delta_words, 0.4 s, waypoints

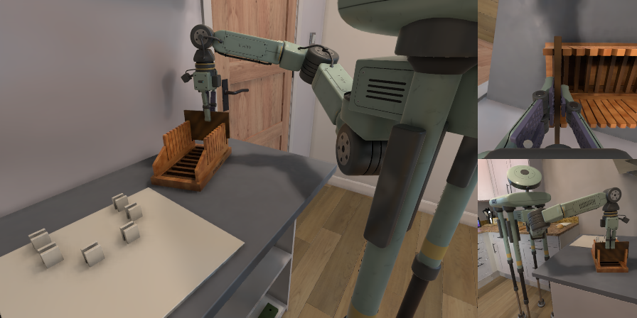R -110 231 852, 0 100 0, -28 0 -96, 7. Base. Camera 379, -1 42 91, 100 2 0

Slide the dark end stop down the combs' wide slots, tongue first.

R down 22 tipaway 0 close 6 B500500500
